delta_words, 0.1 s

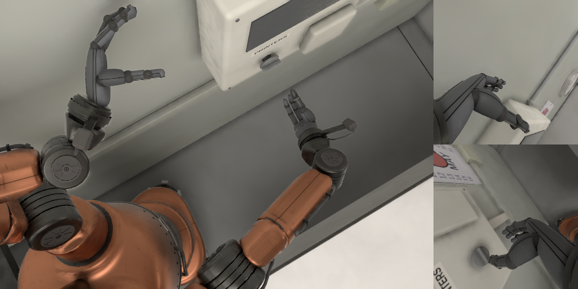R 185 941 251, -43 -1 90, 21 97 11, 50, tips 13 8 104, 18 70 106, 4 70 105, -11 70 102. L -107 566 230, 90 -8 42, 43 20 -88, 81, tips 13 10 103, 18 -89 104, 3 -89 105, -11 -90 102. Camera 2292, 0 99 14, 100 0 0

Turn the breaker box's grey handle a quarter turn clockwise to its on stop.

R right 11 near 21 tipaway 1 ccw 4 tipright 4 open 1t500500500i499501500m499500500r501501500 L right 0
